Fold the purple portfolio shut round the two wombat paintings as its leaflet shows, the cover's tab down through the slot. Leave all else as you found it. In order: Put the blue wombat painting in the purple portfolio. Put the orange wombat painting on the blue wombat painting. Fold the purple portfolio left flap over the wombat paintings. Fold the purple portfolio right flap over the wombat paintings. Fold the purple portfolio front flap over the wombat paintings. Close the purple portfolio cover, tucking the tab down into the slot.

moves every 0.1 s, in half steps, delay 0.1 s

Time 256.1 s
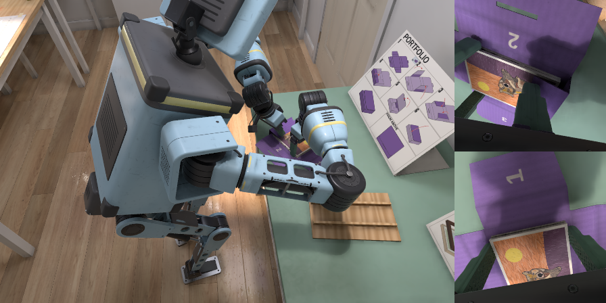C551 R555726435501600500417500444093e558671358 L538724449545589500448526581000e502660525

R498506499
R498502499500500500511 L500510500
hold
L500510500
hold
R502498501
R501488502
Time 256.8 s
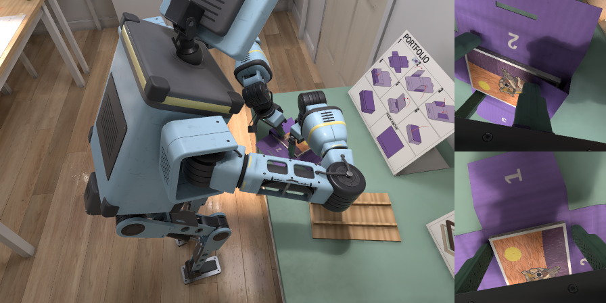C551 R554726435501600500417500444104e558671358 L538725449545589500448526581000e502660525

R502478501499504502492
R505474497497528503500
R511474490493556502489e503486505
R521480485491568504500e503486503
R531486477489568503493
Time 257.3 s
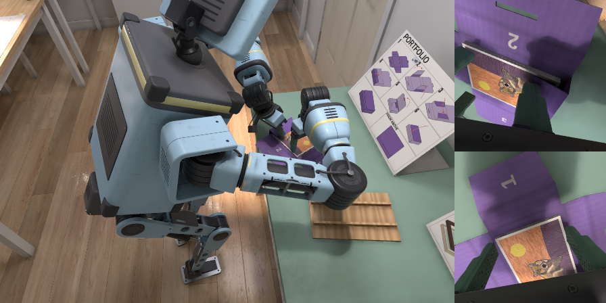C551 R556720434498600497405497468088e559668359 L538725449545589500448526581000e502660525

R538494473489568503500
R538500473491570504492
R538510473491570504500
R536514474489568503493
R530518479489568503500e498504493
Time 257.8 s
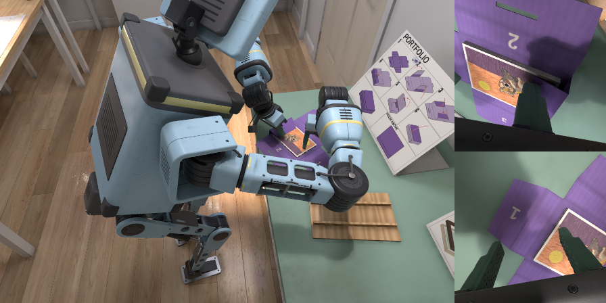C551 R566720427490599491406493533067e558669356 L538725449545589500448526581000e502660525

R523522485489570503500e499504498
R513522491491570504500
R505520495491564502500
R502520499494540500500
R500520500
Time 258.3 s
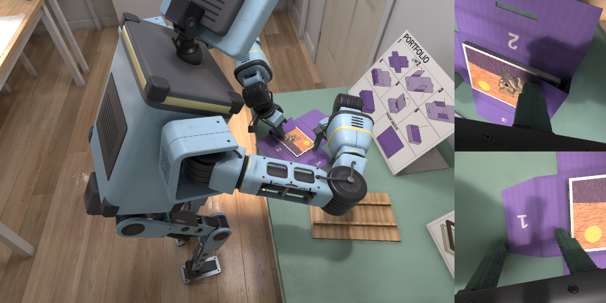C551 R570726424481598491442496581066e557671355 L538725449545589500448526581000e502660525

R500514500
L499510502
hold
hold
R499504504
R496502507 L499512502
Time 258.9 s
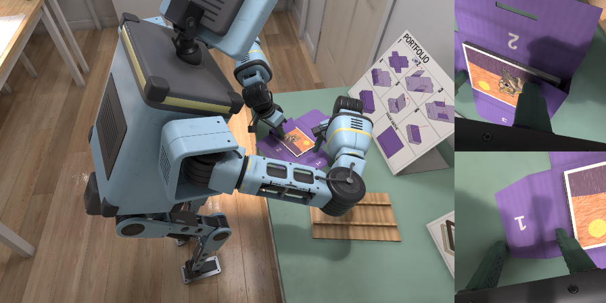C551 R570727424481598491444497583066e557672356 L538725449546589500448526581000e502660525

R493502511
R493500511
R496496509
R496490507
R499492502
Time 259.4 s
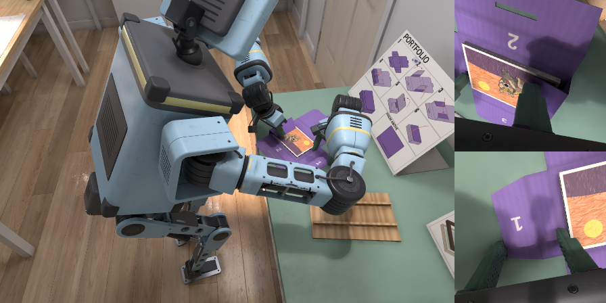C551 R569726425481598490444498583067e558671357 L538725449545589500448526581000e502660525

R501498496
R503506495
R502510499
R499506504
R496500507
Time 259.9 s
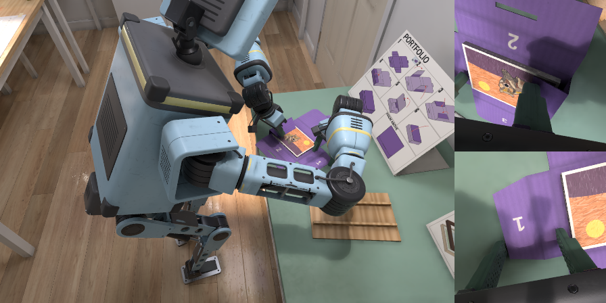C551 R569727425481598491444497583066e557672356 L538725449545589500448526581000e502660525

R496494507
R496486507
R496480507
R494478509
R493478511
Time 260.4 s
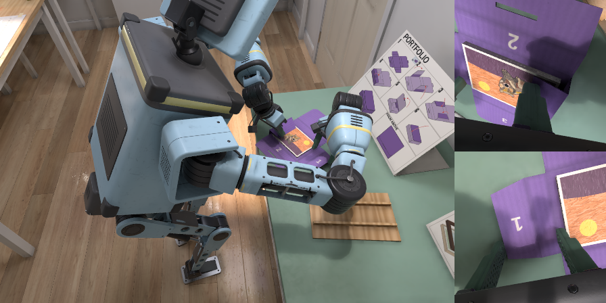C551 R569723426481598491444497583067e558670357 L538725449545589500448526581000e502660525

R493478513
R490478516
R487480517
R489484520
R489488518e503490511
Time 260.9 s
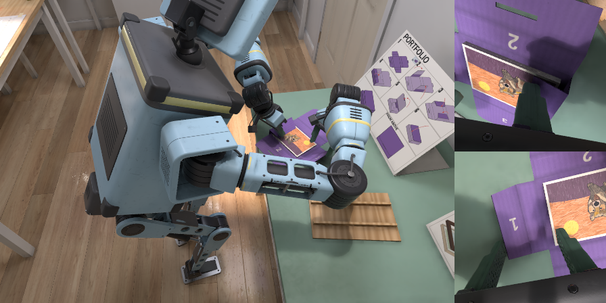C551 R566717430481598491443497582066e559669360 L538725449546589500448526581000e502660525

Le502494499
hold
hold
hold
hold
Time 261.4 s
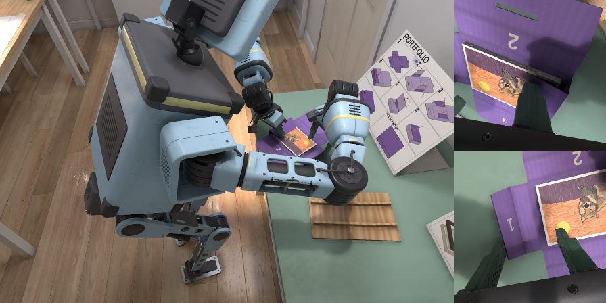C551 R565716431481598491443497582066e559668360 L538725449545589500448526581000e503659525

R493504513507500506500
R486508523511500511500
R485512525513500514500
R489516520511500513500
R494522509510500511500
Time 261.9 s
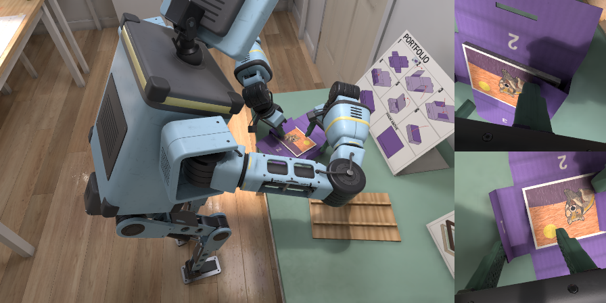C551 R562719435472596499444485582066e558671361 L538725449545589500448526581000e503659525

R500526500506500508500
R503526495502500507500
R503522495498498506500
R502508499
R499496504498500501500
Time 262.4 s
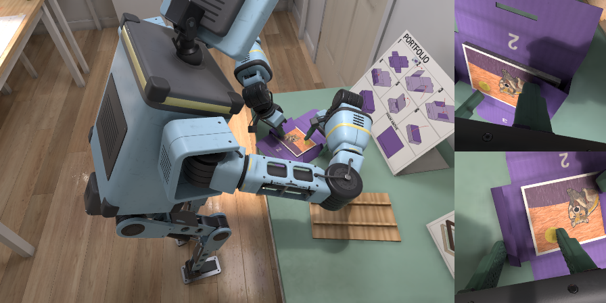C551 R563724434467594500445480581066e557674361 L538725449545589500448526581000e503659525

R497486505498500501500
R496482507497498503500
R493480513495498503500
R489480520494500500505
R485484525493500502500
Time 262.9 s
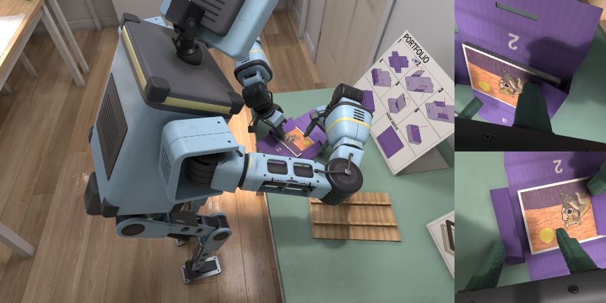C551 R561719437466594496445483582071e558672365 L538725449545589500448526581000e503659525

R483490526
R489494518
R496498507499500502500
hold
hold
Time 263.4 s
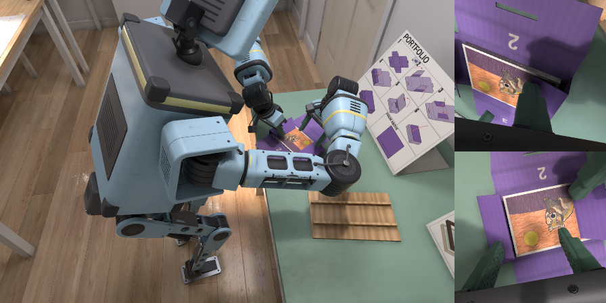C551 R559718440464593494445484582071e558672369 L538725449545589500448526581000e503659525

hold
hold
R516502479506500500495e501494471
R529508460511500499500
R527522462515502500500
R514536479514502502500
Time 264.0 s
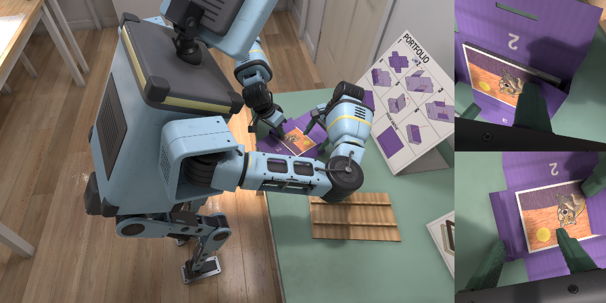C551 R563720435465594500445479581066e558672361 L538725449546589500448526581000e503658525

R503530497
R496516507
R495500511498500499500
R493488513494498500500
R489480518492498500500
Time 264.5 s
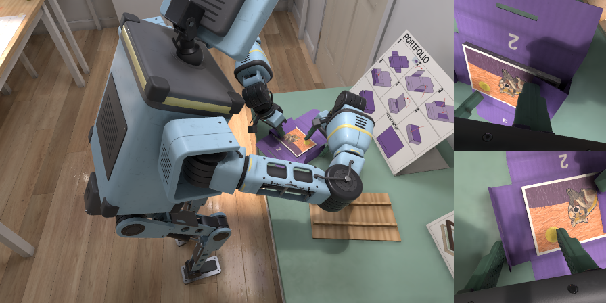C551 R563722435465594501445478581067e557674361 L538725449545589500448526581000e503658525

R484482523490498499504
R480486528491498502500
R480490528493500502500
R487494519495500503500
R493494511497500503500
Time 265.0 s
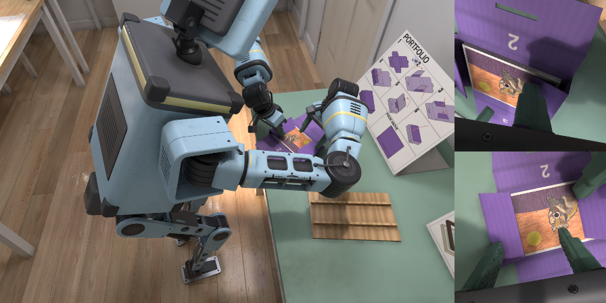C551 R559719440464593494445484582071e558672369 L538725449546589500448526581000e503658525

R496492509
R494490513500500500509
R486492523
R479496532
R477500533496500499500
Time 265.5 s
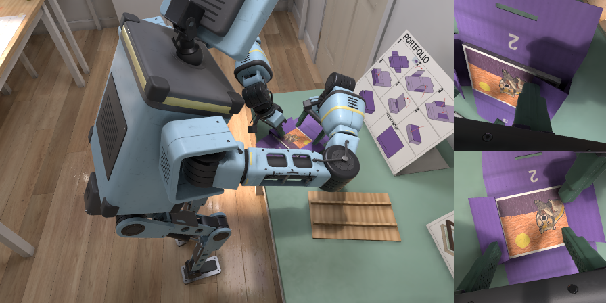C551 R555717446464593493445485582080e558672374 L538725449546589500448526581000e503658525

R480502530493500496500
R489510518489500493500
R498518506486500490500e498492524
R502524499486500490500e499492520
R503524497489500493500
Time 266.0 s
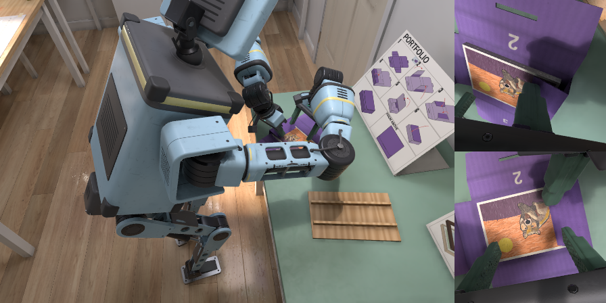C551 R553720449470594483444497583080e557670382 L538725449546589500448526581000e503659525

R502522499495500497500
R502518501
R500512500
hold
R500506500498500499500
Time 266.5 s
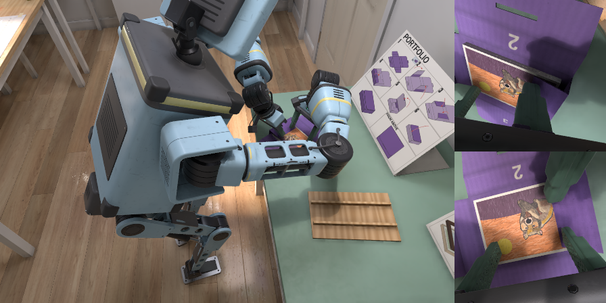C551 R553723449471594482444499583080e557671383 L538725449546589500448526581000e503659525

hold
R501502498
R503482497502500501500e506480493
R506458491505500503495e511462480
R519442476513500506500e516462457
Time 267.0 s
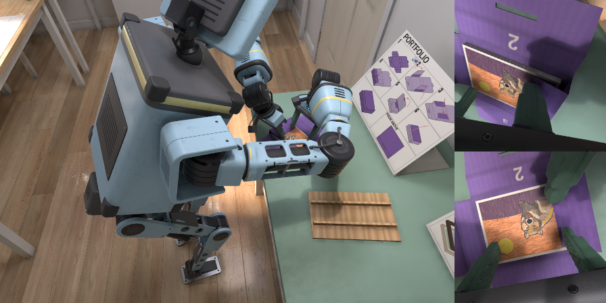C551 R553719448470594483444497583075e558667381 L538725449545589500448527581000e503658525

R529442460519500505491e514474431
R540456444520500503500e508486415
R544478435518500503500e502496414
R540498442514502502500e497504425
R530512456513502499500e496508445
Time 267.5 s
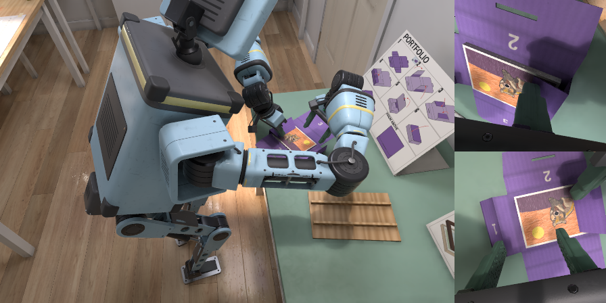C551 R563710434468595499445482581066e560664361 L538725449545589500448526581000e503658525

R515536481e494516467
R500558500503500497500
R494562509
R494550509
R496536507
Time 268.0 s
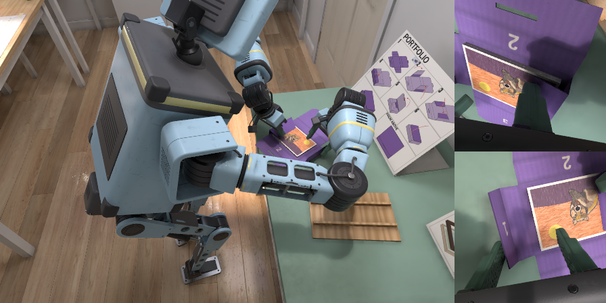C551 R564722433470595503445480581066e558670358 L538725449545589500448526581000e503659525

R499522504
R499510502
hold
hold
R498502508501498502500 L499512502
R498500514503496505500 L499514502
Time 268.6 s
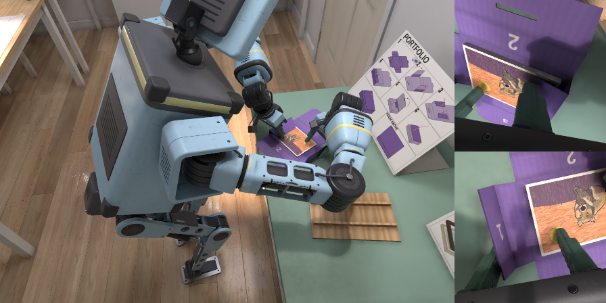C551 R563725433470595502445480581067e558671358 L538725449546589500448526581000e503659525

R498500514505496505500
R498500508
R498498506501500502500 L500514500
R498496506
R496492507501500504500
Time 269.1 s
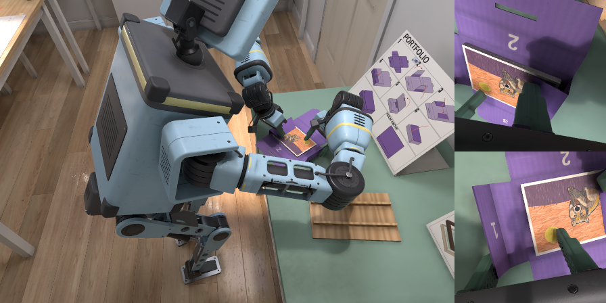C551 R563724435467594503444478580067e558672360 L538725449546589500448526581000e503659525

R496490509499498504500
R493490511
R493490511499500502500
R496494507499500504500
R499498504
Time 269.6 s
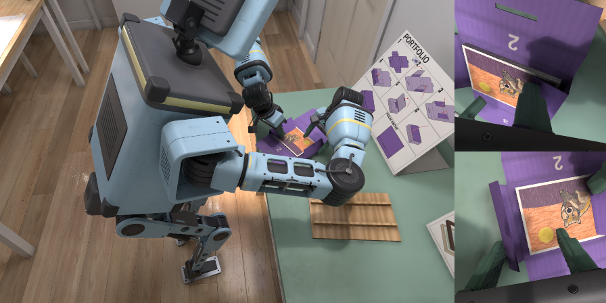C551 R562721437465594501444478580067e558671363 L538725449546589500448526581000e503659525

L499514502
hold
R499500502
R496494507496500499500
R492488514490498499505
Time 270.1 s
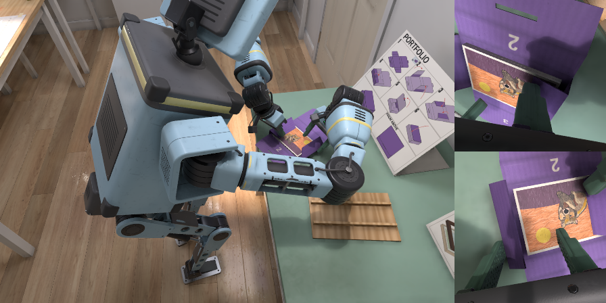C551 R561721437464593501444478580066e559671364 L538725449546589500448526581000e503659525

R489488520488498499500
R489492520489500501500
R490494514
R493494511497498503500
R496492507
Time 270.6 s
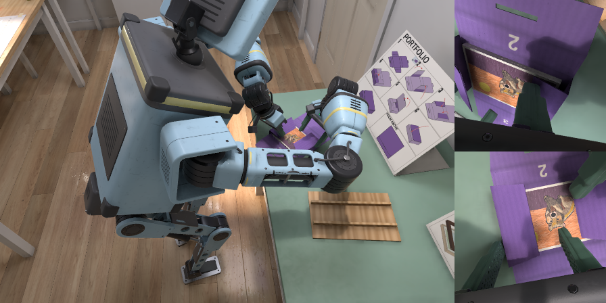C551 R558719441464593493443484581072e559669371 L538725449546589500448527581000e503659525

R496492509500500500508
R487494519
R479496532e499492529
R476498535496500499500
R479502532493500496500
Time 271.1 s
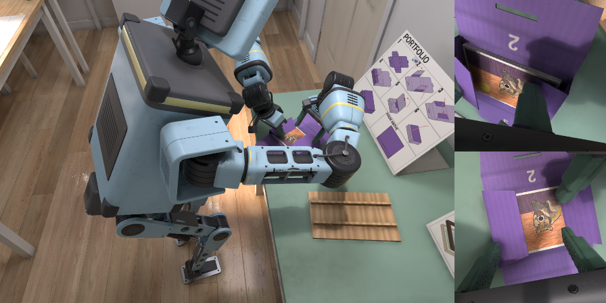C551 R555717447464593492443485581080e559667377 L538725449546589500448527581000e503659525

R489512518489500493500
R498518506488500491500
R502522499488500491500
R503524497488500491500
R502524499
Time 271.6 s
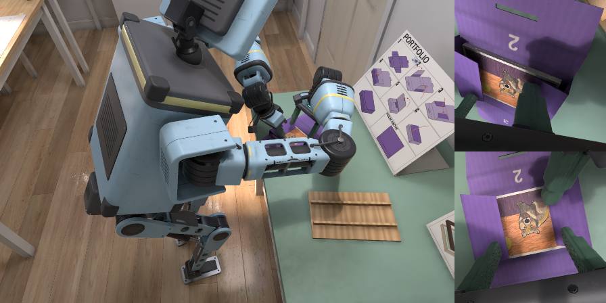C551 R553721450471594482442497582080e557668384 L538725449546589500448527581000e503659525

R502520501
hold
R500510500
hold
hold
L499500502
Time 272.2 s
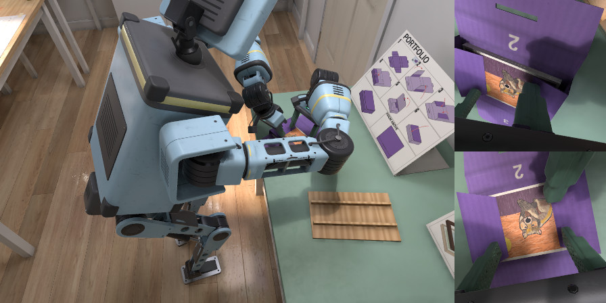C551 R553723450472594480442500582080e557668384 L538725449546589500448527581000e503659525

R500512500 L498486501501500504500
L486476496499502510500
L475470485500502516500
L459476468499502527500
L444486452500502533500
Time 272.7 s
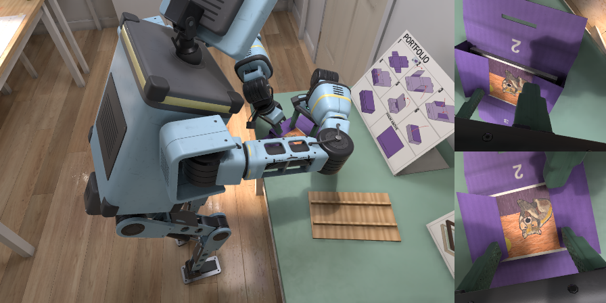C551 R553723450472594480442500582080e557668384 L532719446534594500446520582000e504656523

L442502439499502535500
L450516433499502535500e526516441
L461526438500502533500
L472532449499502529500
L482532466499502520500
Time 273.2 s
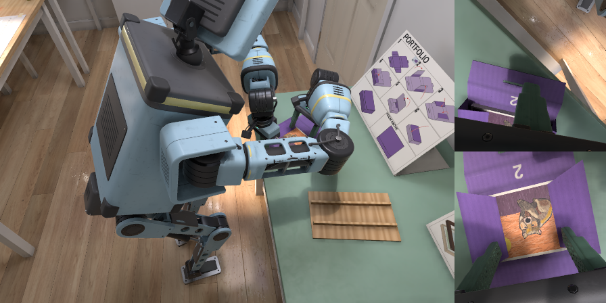C551 R553723450472594480442500582080e557669384 L519723430505600499444504582000e510661508

L490530483498502514500
L496526493500500508500
L501522498
L500514500
hold
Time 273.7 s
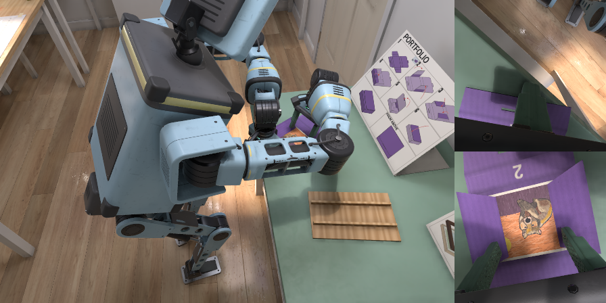C551 R553723450472594480442500582080e557669384 L518729427498600499444500583000e510665505

hold
L505504503
R501514498 L509502506
L511502507
L511500507
L509496506
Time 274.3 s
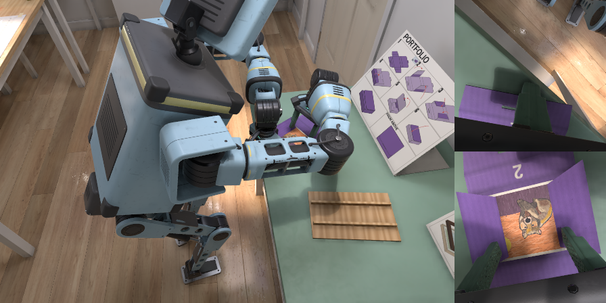C551 R553723450472594480442500582080e557669384 L518729428498600499444500583000e510665506

L507490504
L502492501
L499500498
L499506498
L500508500
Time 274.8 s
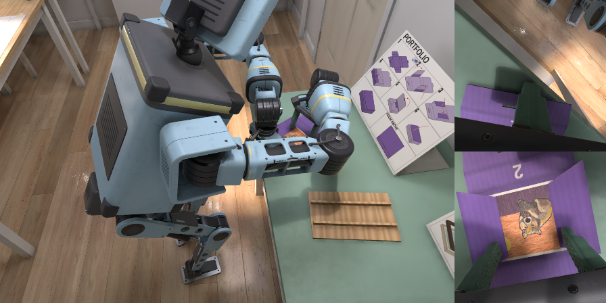C551 R553723450472594480442500582080e557669384 L518729428498600499444500583000e510665505

L503506503
L507502504
L505494503
L507486504
L507482504
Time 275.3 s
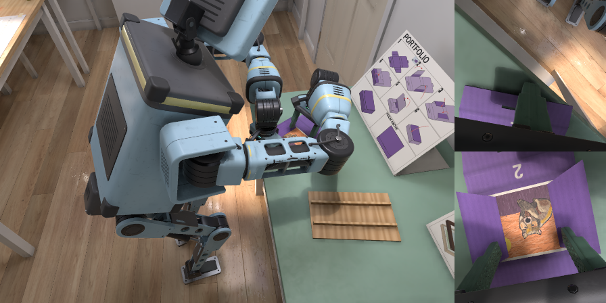C551 R553723450472594480442500582080e557669384 L519728428498600499444500583000e510665506

L509480506
L511480507
L513480507
L516480510e500480508
L519482513
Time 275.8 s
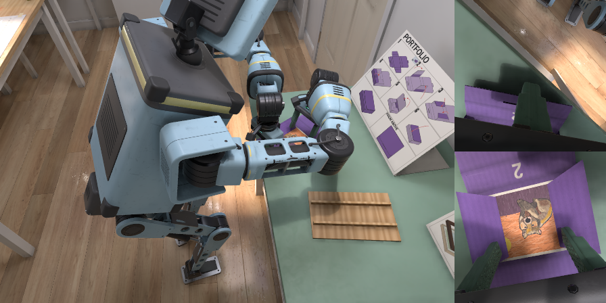C551 R553723450472594481442500582080e557669384 L520722429497600498444500583000e510662507

L521488514
L521492514
L514496510
hold
hold
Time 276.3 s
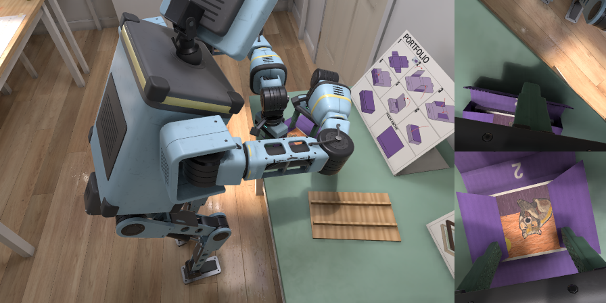C551 R553723450472594480442500582080e557668384 L523720431498600499444500583000e510660508

hold
L508494510498500499500
L512488518497500497500
L516488525498500493500
L514494526499500489500
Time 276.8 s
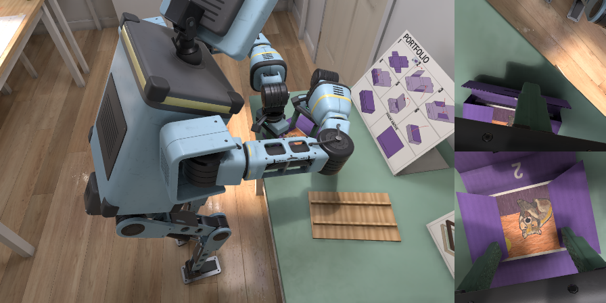C551 R553723450472594480442500582080e557668384 L525718434500600497444503583000e508659512

L505504522502498484500
L494514513505498481500
L492520508508498479500
L490520506508498479500
L491524510506498479500
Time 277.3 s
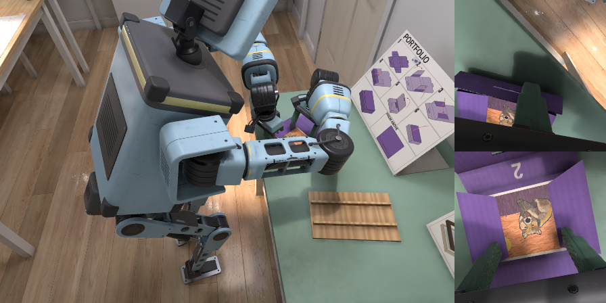C551 R553723450472594481442500582080e557668384 L524721437518598501444509582000e508658514

L492528516503498480500e497506505
L490528516496500491500e491508518
L490528514491500502500
L494522507492500508500
L499516502494500507500
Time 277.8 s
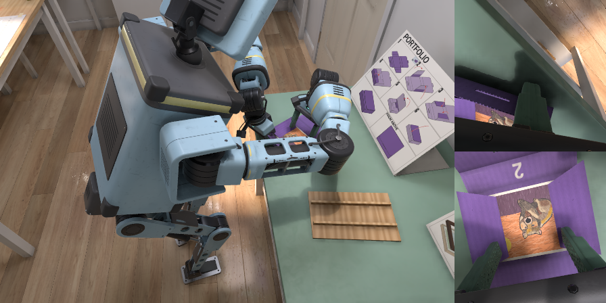C551 R553723450472594481443500582080e557668384 L522728440524597498444516581000e505661519

L502510501
L502504501498502501500
hold
hold
L507498504496500499500
